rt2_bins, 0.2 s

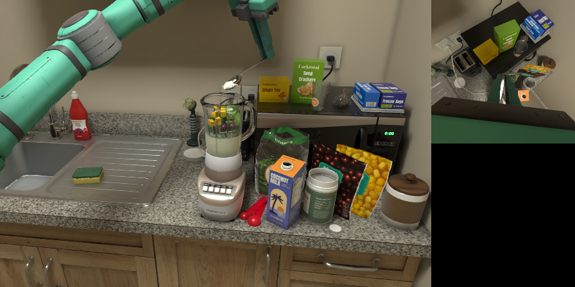R 690 -516 456, 32 -32 -89, -70 -71 0, 12. Camera -260 -495 618, 90 12 -43, 13 -99 -1

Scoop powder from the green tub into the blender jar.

0 126 139 137 109 110 125 255
